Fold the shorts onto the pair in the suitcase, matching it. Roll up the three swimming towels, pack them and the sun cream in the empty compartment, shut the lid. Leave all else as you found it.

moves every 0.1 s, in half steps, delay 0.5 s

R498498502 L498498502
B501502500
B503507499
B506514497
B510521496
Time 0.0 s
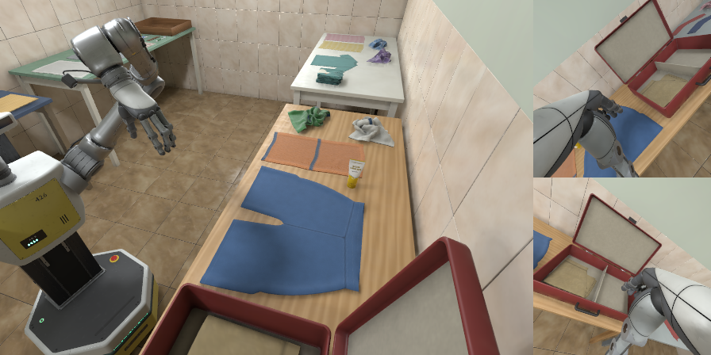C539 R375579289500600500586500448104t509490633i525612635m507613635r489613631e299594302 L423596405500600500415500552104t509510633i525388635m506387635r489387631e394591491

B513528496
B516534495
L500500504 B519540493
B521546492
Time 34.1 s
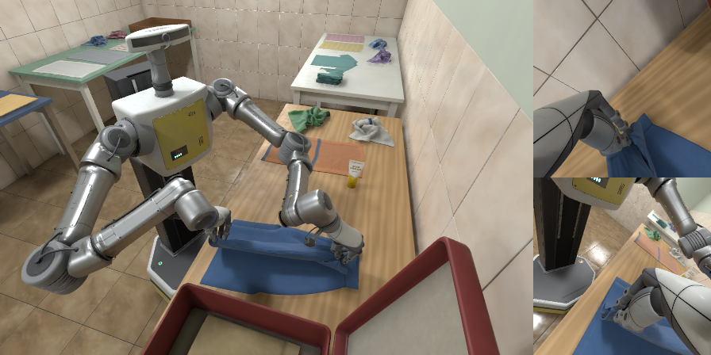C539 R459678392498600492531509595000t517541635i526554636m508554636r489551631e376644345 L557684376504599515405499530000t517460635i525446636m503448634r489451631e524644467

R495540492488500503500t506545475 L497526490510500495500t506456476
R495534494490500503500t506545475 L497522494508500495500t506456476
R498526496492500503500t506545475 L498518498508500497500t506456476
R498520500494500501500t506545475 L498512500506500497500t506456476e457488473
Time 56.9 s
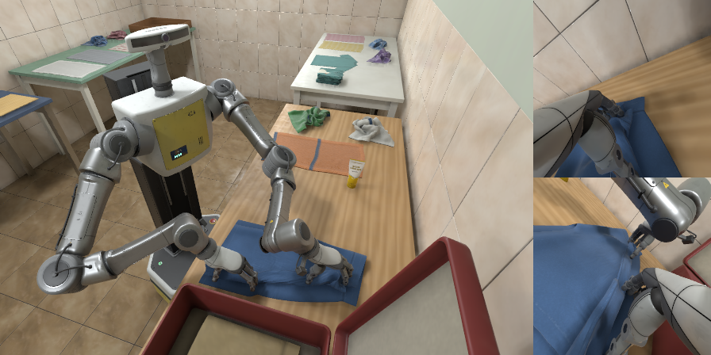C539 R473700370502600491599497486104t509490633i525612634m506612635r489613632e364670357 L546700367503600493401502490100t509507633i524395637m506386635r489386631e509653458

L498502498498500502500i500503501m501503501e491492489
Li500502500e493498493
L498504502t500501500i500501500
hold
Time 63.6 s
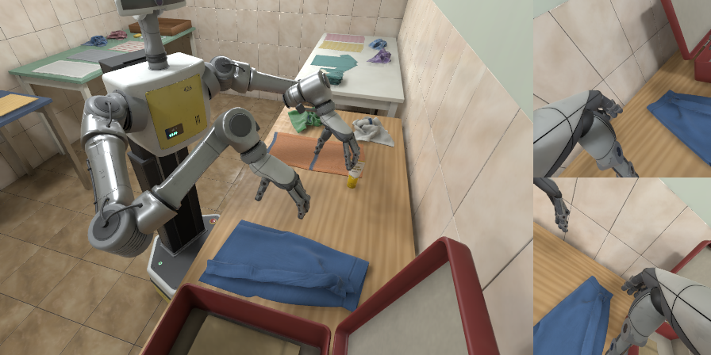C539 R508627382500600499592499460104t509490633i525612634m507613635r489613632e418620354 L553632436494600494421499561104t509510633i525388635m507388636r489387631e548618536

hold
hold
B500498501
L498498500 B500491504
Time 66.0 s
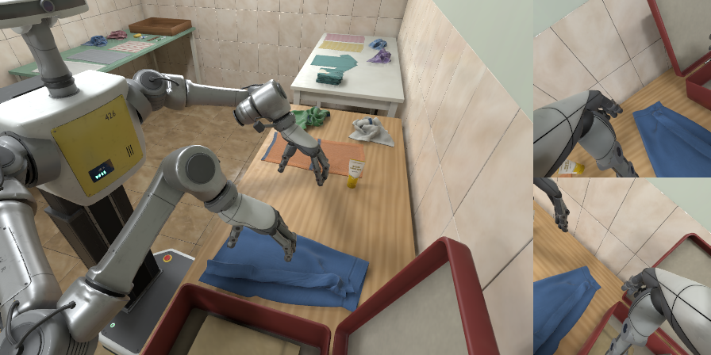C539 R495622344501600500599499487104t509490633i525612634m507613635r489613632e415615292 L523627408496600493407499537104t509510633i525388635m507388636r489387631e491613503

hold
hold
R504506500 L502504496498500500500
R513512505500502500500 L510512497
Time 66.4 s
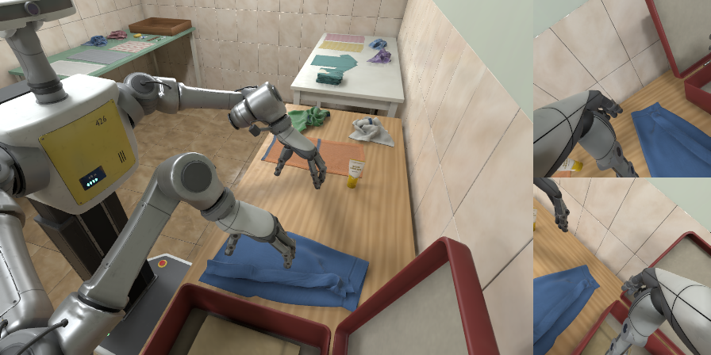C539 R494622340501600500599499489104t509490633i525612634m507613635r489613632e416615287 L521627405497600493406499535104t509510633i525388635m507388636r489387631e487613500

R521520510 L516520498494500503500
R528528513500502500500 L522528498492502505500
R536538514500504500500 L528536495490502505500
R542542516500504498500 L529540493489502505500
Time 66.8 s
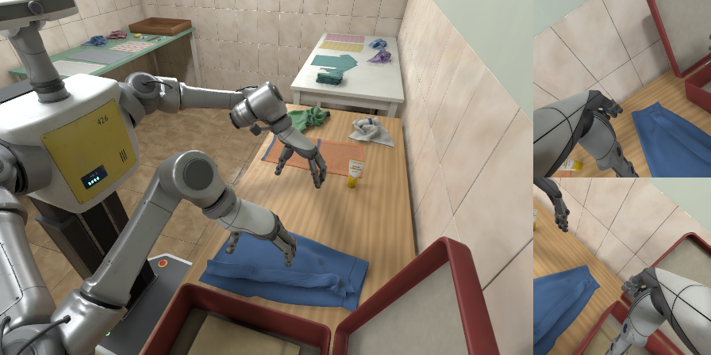C539 R495622341500600499599500489104t509490633i525612634m507613635r489613632e416615287 L521627406497600492406499535104t509510633i525388635m507388636r489387631e487613500

R542546518500504498500 L531542493488500503500
R542546518502504498500 L532544495488500503500
R540546518500506498500 L531544493489502505500
R540546520500506498500 L529546493489502505500
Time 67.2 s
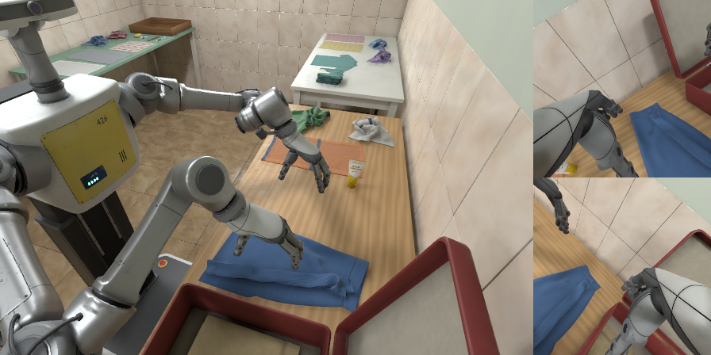C539 R500627343500600499599500488104t509490633i525612634m507613635r489613632e418617290 L525632405494599489407499536104t509510633i525388635m507388636r489387631e486616500

R540548520 L529546493488500503500
R540548520500504500500 L529544493488500503500
R538548520500506500500 L527544493488502503500
R538548520502506498500 L525546493489502505500
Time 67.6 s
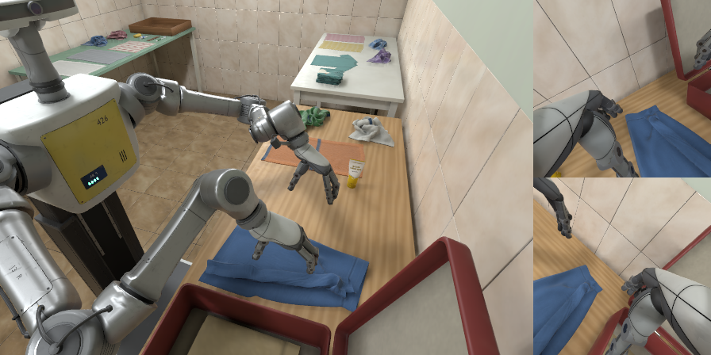C539 R510637347500600500599500485104t509490633i525612634m507613635r489613632e422621296 L532642403490598481407498537104t509510633i525388635m507388636r489387631e483623501

R536548520 L525544493489500505500
R537548522500504498500 L525544491488500503500
R539548526500506496500e523508546 L525546491488502503500
R541548530500504496500 L525546491488502503500
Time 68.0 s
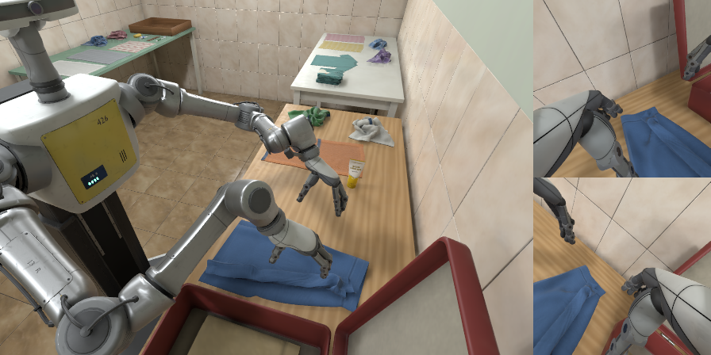C539 R519648351499600500598501481104t509490633i525612634m507613635r489613632e427625304 L539652401485595472408497538104t509510633i525388635m507388636r489387631e481629500

R543548529500504496500 L525546487488504499500
R543548529500506496500 L522546481488506497500
R541548530 L522546478488506497500
R537550530500504498500 L521544474488506497500
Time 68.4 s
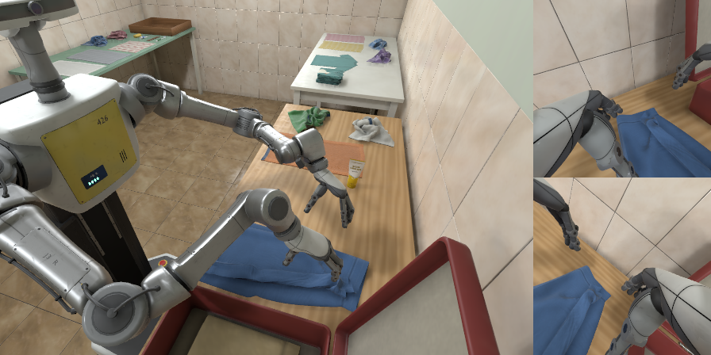C539 R528659356499600500597501478104t509490633i525612634m507613635r489613632e431629313 L546663399481592465408497540104t509510633i525388635m507388636r489387631e479635498

R531552525500506496500 L519544472488506497500
R524552519 L513546474488506497500
R516556514500504496500 L508548481488504497500
R507554507500504496500 L505548489488504497500
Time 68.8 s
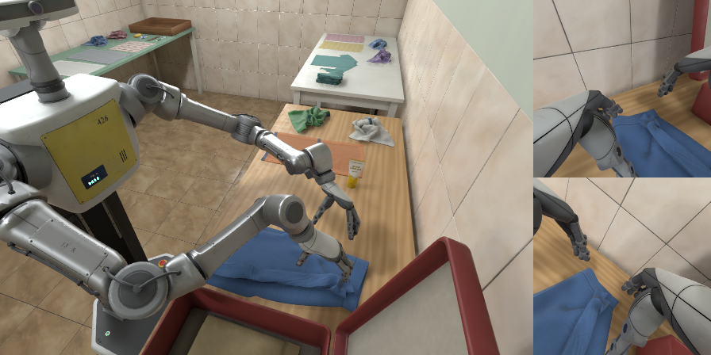C539 R538670362501600500596499474104t509490633i525612634m507613635r489613632e436630324 L552673396478588457410499544104t509510633i525388635m507388636r489387631e478639493

R500550504 L501544494
R498544500 L498536496
R498534498 L496526498
R496524500 L496518500
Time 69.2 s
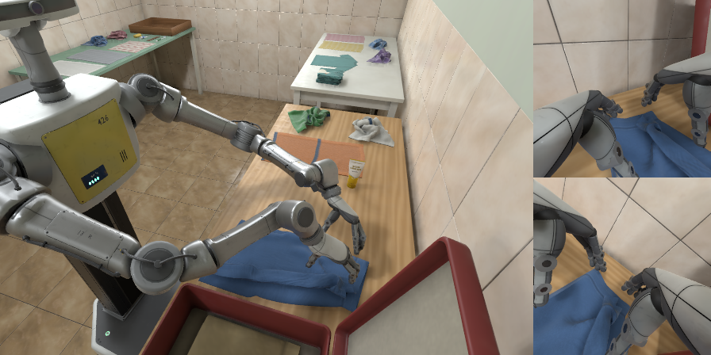C539 R546683368501600499596499471104t509490633i525612634m507613635r489613632e439632338 L556684390477583450413505548104t509510633i525388635m507388636r489387631e478643486

R494510499500502500500 L496508500
R496502498
hold
hold
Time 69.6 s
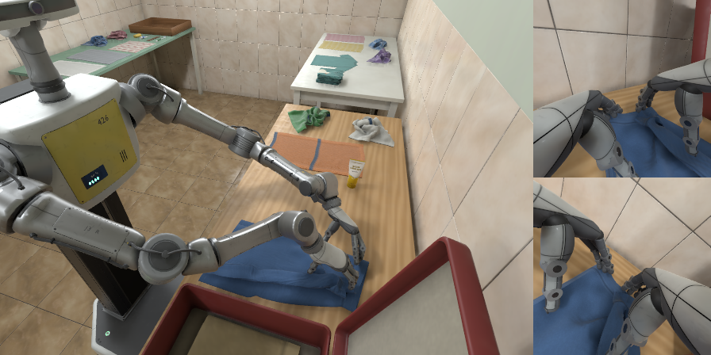C539 R548694369503600499595497469104t509490633i525612634m507613635r489613632e439635344 L557694388476581446414508550104t509510633i525388635m507388636r489387631e477646481

hold
hold
R494496499 L498496498
R494496497
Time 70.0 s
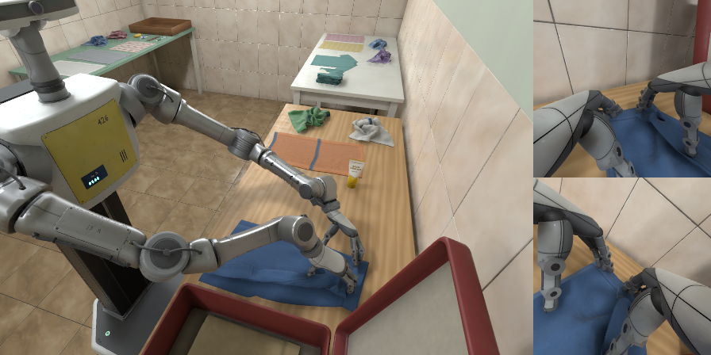C539 R548698369502600499595497469104t509490633i525612634m507613635r489613632e439636347 L557697388477581446414508550104t509510633i525388635m507388636r489386631e476647480

L496496498
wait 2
R496504498e505494506 L496504500
R496512498 L496512500
R496514498 L498514498
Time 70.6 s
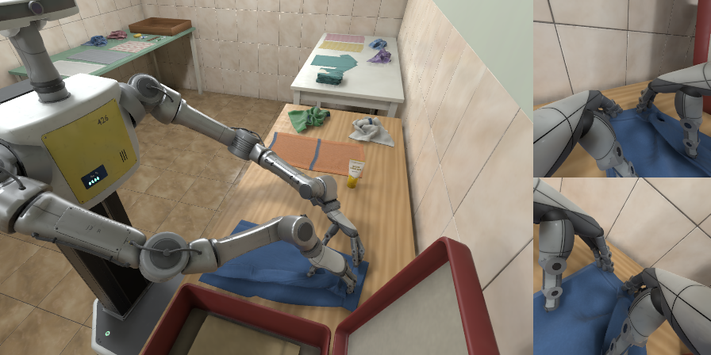C539 R548698369503600499595497469104t509490633i525612634m507613635r489613632e438637346 L557697388477581446414508549104t509510633i525388635m507388636r489386631e476647480

R496514498 L498512498
L498508500r499500500
L496504500500500500500e505494493
Rm500499500 Lr498501500
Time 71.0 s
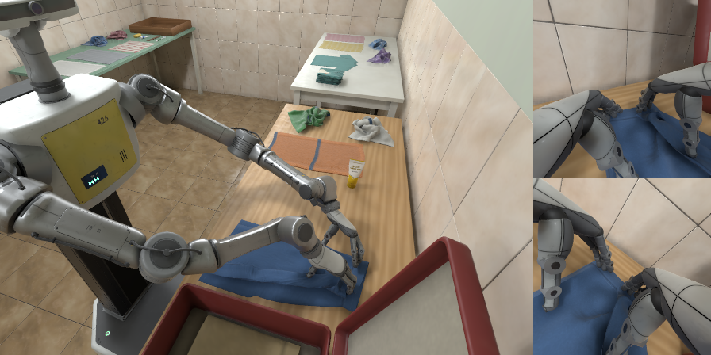C539 R547699369503600499595497469104t509490633i525612634m507613635r489613632e439636346 L557698388477581446414508549104t509510633i525388635m507388636r489386631e476647480

hold
Lt500499500r497501501
L498506500
Ri499499500
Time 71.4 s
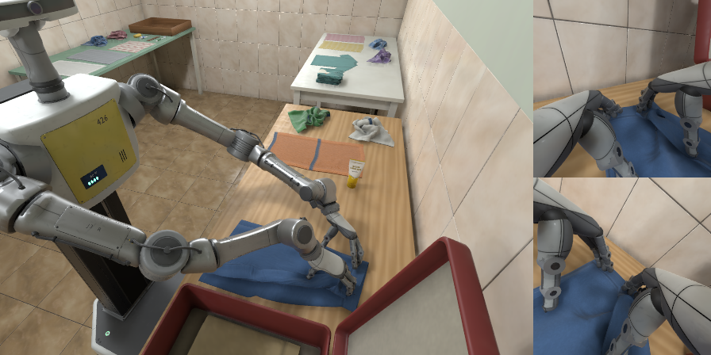C539 R547700369503600499595497469104t509490633i525612634m507613635r489613632e439637347 L557699388477581446414509550104t509511633i525388635m507388636r490386631e476648479

R496504496i499497500 L496508500
R495504492i499496501 L496510500t500498501
R495504489i500495502m499499501 Lr497500500
R496504482500498500500i500494502 Lt500497501
R496504478i500493502
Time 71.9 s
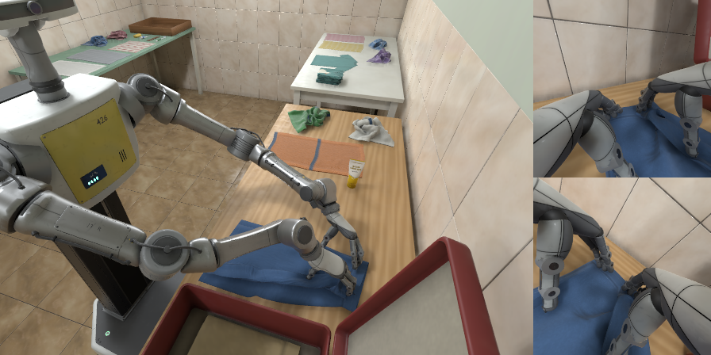C539 R548701369503600499595497469104t509490633i525612634m507613635r489613632e439636348 L557699388477581446414509550104t509511632i525388635m507388636r490387631e476647479

R495504474i499493501 Lr496500500
R495504472m499500500
R495504472500500502500i499496501 L498510500500500500500
R495504472t500502500i499497501 Lr496501501
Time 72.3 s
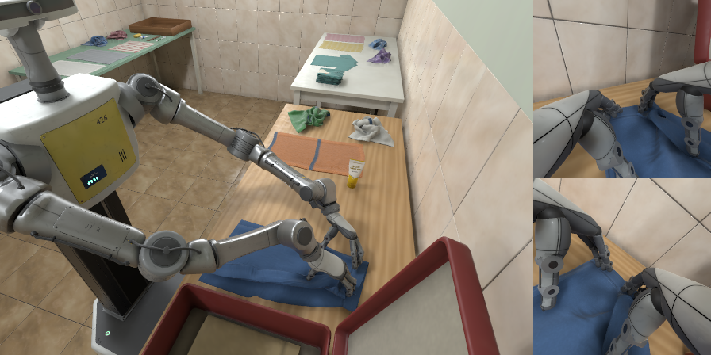C539 R547701368503600499595497469104t509489633i525609635m507613635r489613632e438637347 L557700388477581446414509550104t509511633i525388635m507388636r490387631e476647479

R495506470t500502501 Lt501497501
R495506472500498502500
R495504472m501501500 Lt501496501
R495506472
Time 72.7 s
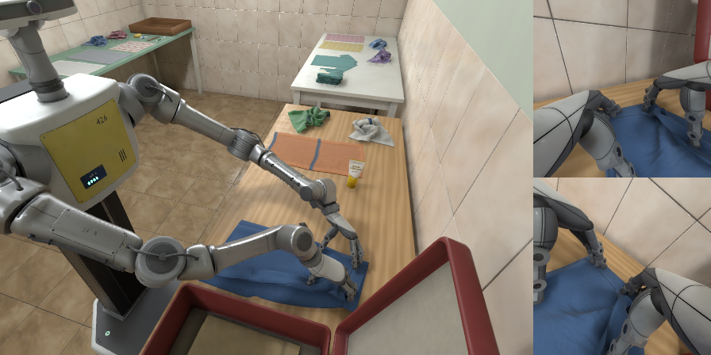C539 R547700364503600499595497470102t509489633i525603637m506612636r489613632e438637343 L557700388477581446414509550104t509511633i525388635m507388636r489387631e477647479

R495506472i498499500 Lt501495501
R495504472500500500500
R497502474t500501500 Lt501494501r496500500
R497500476i499500500
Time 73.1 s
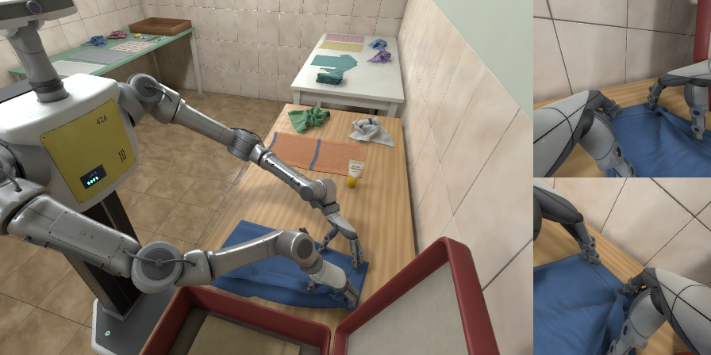C539 R547700359503600499596497471101t509489633i525602637m506612636r489613632e437637340 L557699388477581446414509550104t509511633i525388635m507388636r489387631e477647479

R496500478500498502500i499501500
R496500478t500499500 Lt501495501
R497500476i500501500
R497498476t500499500i501501500
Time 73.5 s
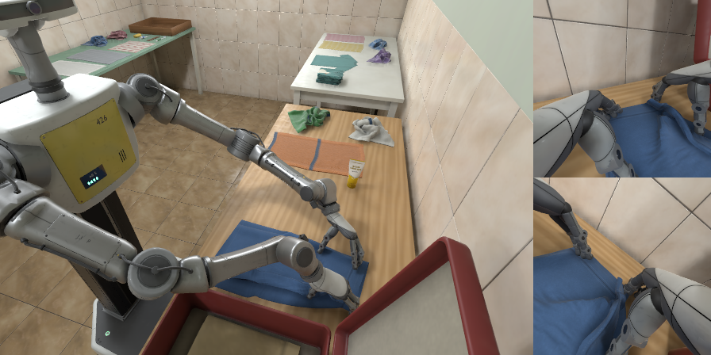C539 R546701354503600499596497471100t509490633i524601637m507613636r489613632e436638336 L558699388477581446414509550104t509511632i525388635m507388636r489387632e477647479

R498498478i501505499
R498498482500498500500i502509498 Lr496500501
R496498484
R497498488i501505499
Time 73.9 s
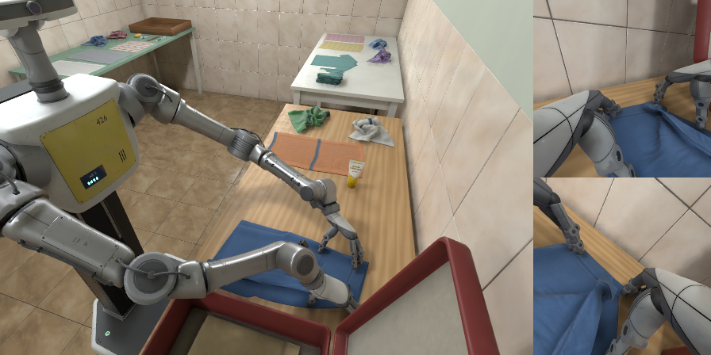C539 R546701349502600499596498472101t509490633i523602637m507613636r489613632e435638334 L557700388477581446414509550104t509510632i525388635m507388636r489387631e477647479

R497500490i500502499 L496510500
hold
hold
Lr497500500
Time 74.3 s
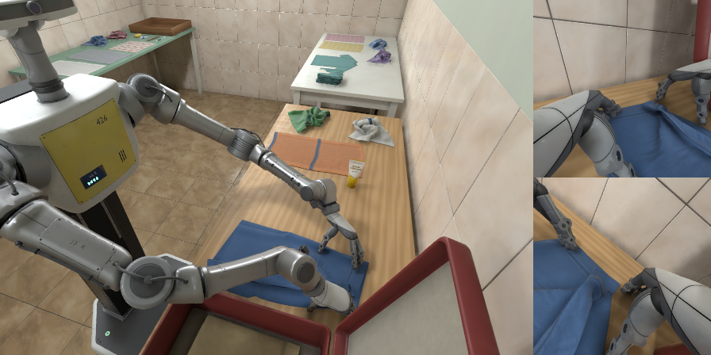C539 R546701344502600499596498473104t509490633i524609636m507613636r489613632e434637331 L557699388477581446414509550104t509509633i525388635m507388636r489387631e477647479

hold
hold
hold
R500500498
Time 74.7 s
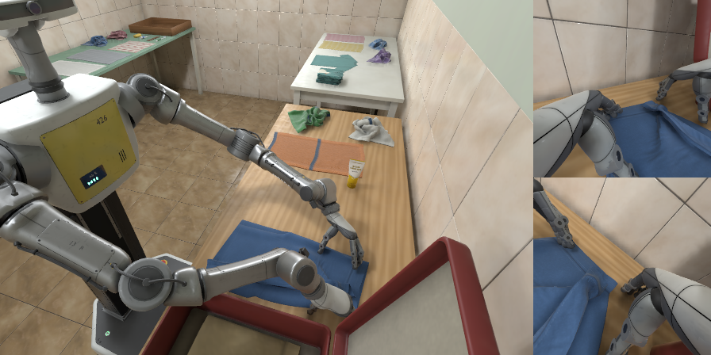C539 R545701343502600499596498473104t509490633i524608636m507613636r489613632e434637330 L557699388477581446414509550104t509509633i525388635m507388636r488387632e477647479

hold
R500500500
hold
hold
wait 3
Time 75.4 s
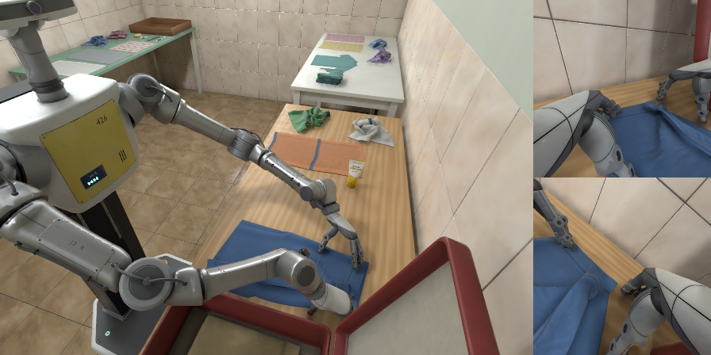C539 R546701343502600499596498473104t509490633i524608636m507613636r489613632e434637330 L557699388477581446414509550104t509509633i525388635m507388636r489386631e477647479

hold
Lr497501500
hold
hold
hold
hold
hold
hold
hold
hold
Lr497501501
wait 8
Lr497502501
hold
hold
hold
hold
hold
R498492498
R498482498e503488490 Lr498501500
R498472498
R498464500
R498460498
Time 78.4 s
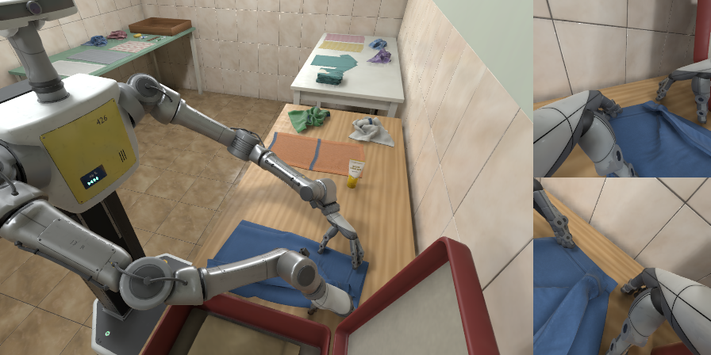C539 R546701343502600499596498473104t509490633i524608636m507613636r489613632e434637330 L557699388477581446414509550104t509509633i525388635m507388636r489387631e477647479

R498456498
R498462500
R498474500
R497484506502498500500 Lr497502501
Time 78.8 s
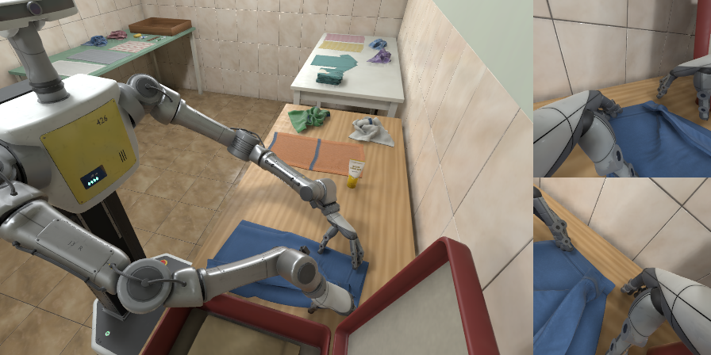C539 R546698343502600499596498473104t509490633i524608636m507613636r489613632e434636328 L557700388477581446414509550104t509509633i525388635m507388636r489387631e477647479

R496490515504496500500
R492494523504498500500
R492494533504498500500
R489494545504496500500
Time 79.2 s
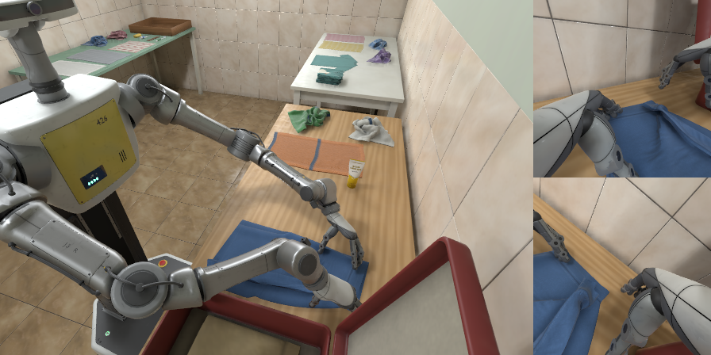C539 R546690343502600499596498473104t509490633i524608636m507613636r489613632e434633324 L557700388477581446414508550104t509509633i525388635m507388636r489387631e477647479

R488496552504496500500
R486498554504498500500
R486496558504498500500e504504518
R486496560504498500500e506502519
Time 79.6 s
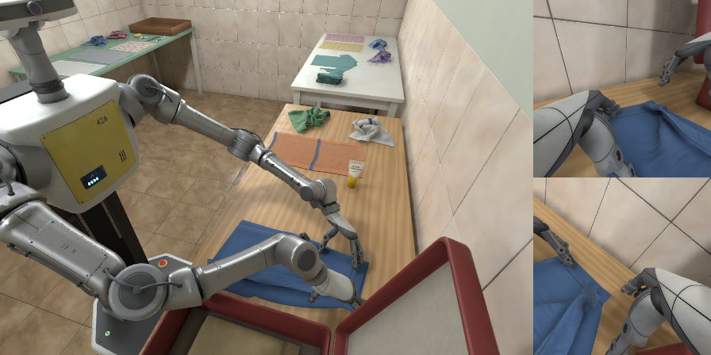C539 R545687346502600501597498475104t509490633i524608636m507613636r489613632e434633323 L557700388477581446414509550104t509509633i525388635m507388636r489387631e477647479

R488498558504496500500 Lr496502501
R488498554504496500500
R487496548
R488498541504498500500
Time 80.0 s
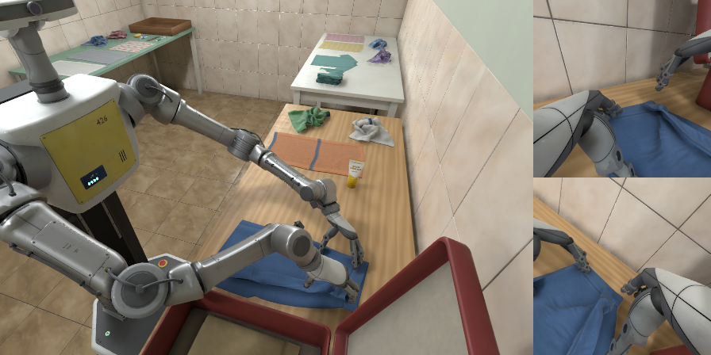C539 R543686357503600504597498477104t509490633i524608636m507613636r489613632e434635326 L557700388477581446414509550104t509509633i525388635m507388636r489387631e477647479

R492498533504496500500 Lr497502501
R494498521504496498500
R497502510
R498512504
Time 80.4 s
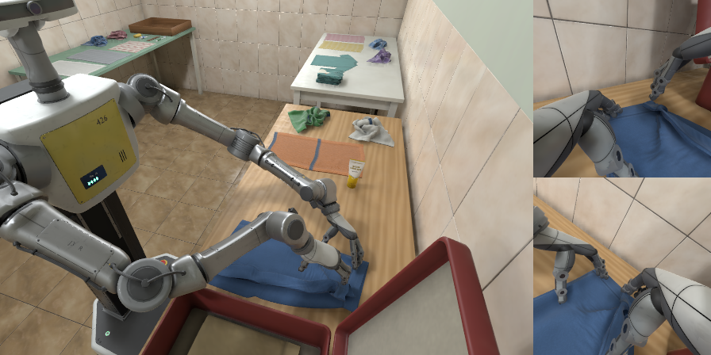C539 R540685370503600507598498479104t509490633i524608636m507613636r489613632e434637329 L557700388477581446414509550104t509509633i525388635m507388636r489387631e477647479

R498524500
R498536498
R498544498
R500544498
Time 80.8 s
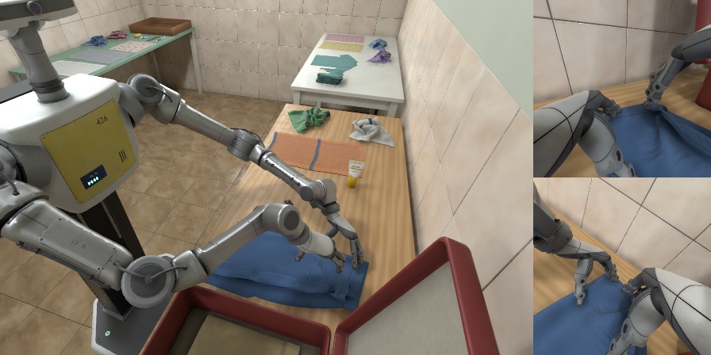C539 R538685378504599509598498481104t509490633i524608636m507613636r489613632e434638332 L557699388477581446414509550104t509509633i525388635m507388636r489387631e477647479

R500538500
R498530500
R498520498e501500506
R498508496502502500500
